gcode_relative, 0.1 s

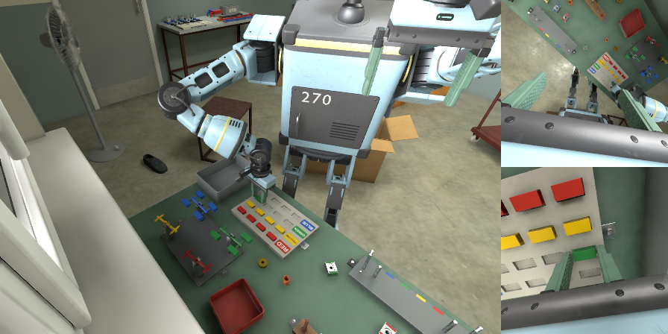R 247 -190 790, 0 0 -100, -51 -86 1, 38. L 474 98 1338, -1 0 -100, 0 -100 0, 110. Base. Camera 921 -23 1509, -74 -22 -64, -29 96 1

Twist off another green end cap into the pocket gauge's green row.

T1 G91 G1 X9.6 Y-2.7 Z10.4 A0.1 B0.0 C0.3 S38.0
